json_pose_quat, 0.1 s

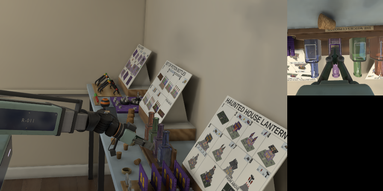R 661 331 873, 88 0 -47, 0 100 0, 0. Base. Camera 316 -989 1429, 22 94 -25, 98 -21 5
{"arm": {"position": [0.661, 0.331, 0.873], "rotation": [0.515, -0.001, 0.857, 0.001], "gripper": 0.000}, "base": [0.000, 0.000, 0.000]}

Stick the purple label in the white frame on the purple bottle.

{"arm": {"position": [0.666, 0.332, 0.880], "rotation": [0.516, -0.001, 0.857, 0.001]}}
